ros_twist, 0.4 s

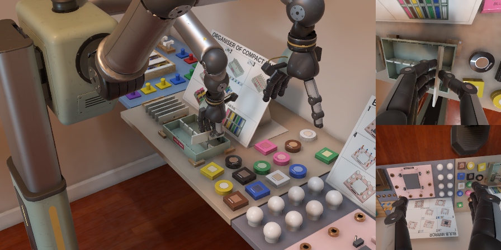R 390 -504 424, 0 0 -100, 0 100 0, 126, tips 0 -75 145, 23 74 147, 0 74 147, -23 74 147. L 457 -65 85, 8 24 -97, 1 -97 -24, 0, tips 0 7 142, 23 -9 147, 0 -9 147, -23 -8 147. Base. Camera -323 -1212 1020, 43 72 -55, 85 -53 -3

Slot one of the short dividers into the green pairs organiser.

right_twist: {linear: {x: 0.000, y: 0.001, z: 0.001}, angular: {x: 0.00, y: 0.00, z: 0.00}}
right_gripper: {position: 0.126}
right_thumb: {thumb_x: 0.000, thumb_y: 0.000, thumb_z: 0.000}
right_index: {index_x: 0.000, index_y: 0.000, index_z: 0.000}
right_middle: {middle_x: 0.000, middle_y: 0.000, middle_z: 0.000}
right_ring: {ring_x: 0.000, ring_y: 0.000, ring_z: 0.000}
left_twist: {linear: {x: 0.000, y: 0.002, z: -0.004}, angular: {x: 0.05, y: 0.01, z: 0.01}}
left_gripper: {position: 0.000}
left_thumb: {thumb_x: 0.000, thumb_y: 0.000, thumb_z: 0.000}
left_index: {index_x: 0.000, index_y: 0.000, index_z: 0.000}
left_middle: {middle_x: 0.000, middle_y: 0.000, middle_z: 0.000}
left_ring: {ring_x: 0.000, ring_y: 0.000, ring_z: 0.000}
cmd_vel: {linear: {x: 0.000, y: 0.000}, angular: {z: 0.000}}
